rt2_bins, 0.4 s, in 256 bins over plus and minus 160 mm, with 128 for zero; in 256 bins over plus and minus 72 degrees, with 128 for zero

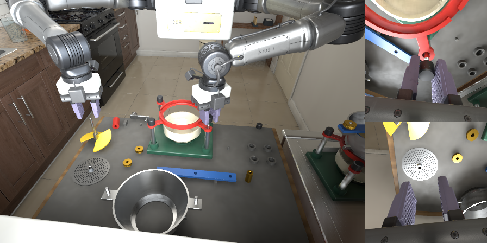R 530 -258 199, 0 0 -100, -26 97 0, 34. L 476 80 168, 0 0 -100, -49 87 0, 21. Base. Camera 1001 64 549, -79 -9 -61, -12 99 0

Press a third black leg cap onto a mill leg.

0 128 128 128 128 128 128 163 128 128 127 128 128 129 255 128 128 128
